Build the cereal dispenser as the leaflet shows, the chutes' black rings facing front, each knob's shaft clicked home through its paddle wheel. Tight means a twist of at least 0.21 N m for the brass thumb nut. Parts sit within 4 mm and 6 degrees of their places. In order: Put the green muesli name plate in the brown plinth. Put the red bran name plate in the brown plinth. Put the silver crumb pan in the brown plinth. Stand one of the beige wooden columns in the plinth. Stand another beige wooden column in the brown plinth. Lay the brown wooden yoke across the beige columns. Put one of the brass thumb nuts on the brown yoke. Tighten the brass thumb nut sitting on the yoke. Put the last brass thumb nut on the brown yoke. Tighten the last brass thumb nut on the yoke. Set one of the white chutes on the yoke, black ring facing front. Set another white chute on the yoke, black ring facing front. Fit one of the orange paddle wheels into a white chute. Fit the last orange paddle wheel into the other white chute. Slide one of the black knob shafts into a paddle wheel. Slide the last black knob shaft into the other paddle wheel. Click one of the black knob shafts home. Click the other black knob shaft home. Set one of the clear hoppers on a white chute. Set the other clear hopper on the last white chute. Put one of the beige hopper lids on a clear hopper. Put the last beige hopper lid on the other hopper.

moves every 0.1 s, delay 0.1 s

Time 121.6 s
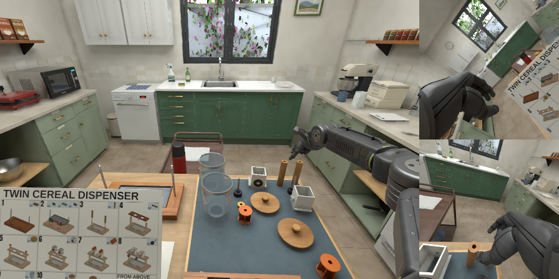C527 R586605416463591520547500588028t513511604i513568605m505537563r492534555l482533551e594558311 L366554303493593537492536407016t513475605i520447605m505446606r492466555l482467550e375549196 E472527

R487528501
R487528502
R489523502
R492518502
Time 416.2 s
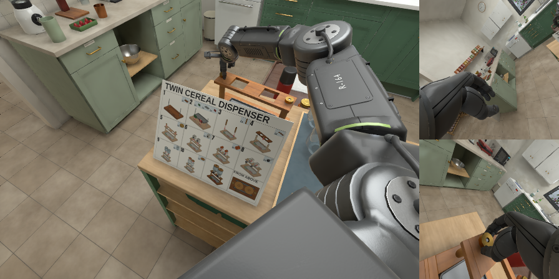C552 R515613421500600500505500600021t508523604i518557605m506557605r491536547l482535543e554548336 L360545295490593536500536407016t513475605i520447605m505446606r492466555l482467550e378538189 E467552

R500498498500509500500t514540476m498480490
R500497498500507500500
R500497498500506499500
R500498499500506499500
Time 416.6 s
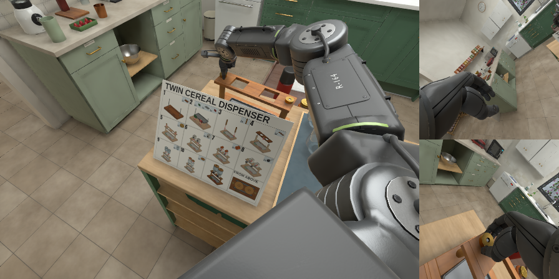C552 R514613421500600500513500599021t509523604i517557605m502556604r491536547l482535543e553547337 L360545295490593536500536407016t513475605i520447605m505446606r492466555l482467550e378538189 E467552

R500498499500506500500
R500497499500506500500t514541476m502482492
R500497498500506500500
R500498498500506500500
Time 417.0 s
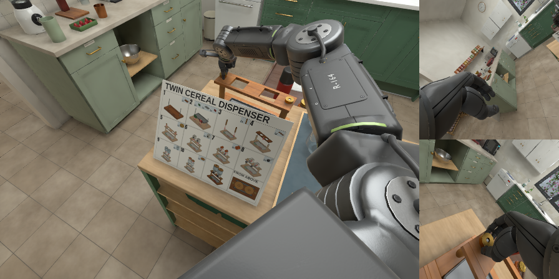C552 R514613421500600500518500598020t509523604i518557605m501555604r491536547l482535543e551548337 L360544295490593536500536407016t513475605i520447605m505446606r492466555l482467550e378538189 E467552

R500498499500506500500
R500498499500506500500
R500497499500506500500
R500498499500506500500
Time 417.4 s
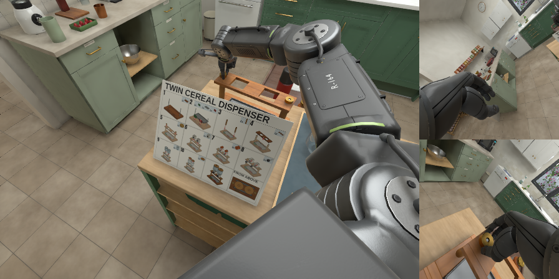C552 R514613421500600500524500597020t509523604i518557605m501554604r491536547l482535543e550548337 L360545295490593536500536407016t513475605i520447605m505446606r492466555l482467550e378538189 E467552

R500498499500506500500
R501499498500500500500
hold
hold
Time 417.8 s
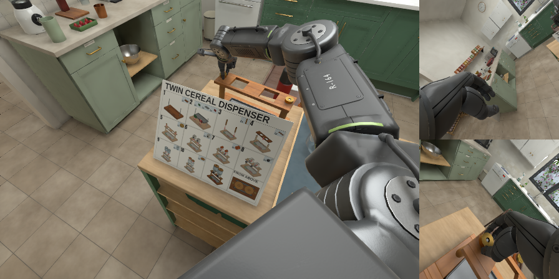C552 R515613421500600500525500597020t509523604i518557605m501554604r491536547l482535543e550548337 L360545295490593536500536407016t513475605i520447605m505446606r492466555l482467550e378538189 E467552

hold
R500499499
Rt514539479i499478492m503485493
Rt507519494i500490497m502493497
Rt499500500i499500500m499500500
Rt500499500i499501500m499501500
